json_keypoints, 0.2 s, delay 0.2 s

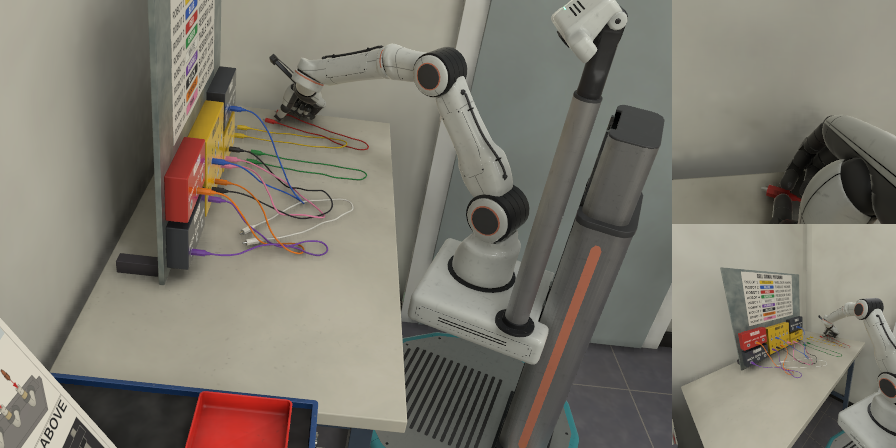R 798 -296 0, 50 -1 -87, -2 -100 0, 0, tips 25 52 153, 26 79 155, 9 61 101, -14 57 90, -30 57 81. Base. Camera -102 1474 918, 30 -78 -55, -90 -42 11
{"arm": {"points": [738.8, -294.9, 104.4, 798.5, -285.7, 0.3, 798.2, -305.7, 0.3], "thumb": [24.7, 51.5, 153.2], "index": [26.1, 79.3, 155.3], "middle": [9.3, 61.2, 100.8], "ring": [-14.0, 57.1, 89.6], "little": [-30.1, 56.6, 80.9]}, "base": [0.0, 0.0, 0.000]}

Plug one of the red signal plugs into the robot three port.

{"arm": {"points": [726.9, -284.5, 170.4, 786.0, -271.1, 66.4, 786.3, -291.1, 65.9], "thumb": [25.7, 56.7, 151.3], "index": [26.9, 73.4, 153.2], "middle": [9.3, 61.6, 93.4], "ring": [-13.9, 58.2, 83.0], "little": [-29.8, 58.3, 75.5]}}
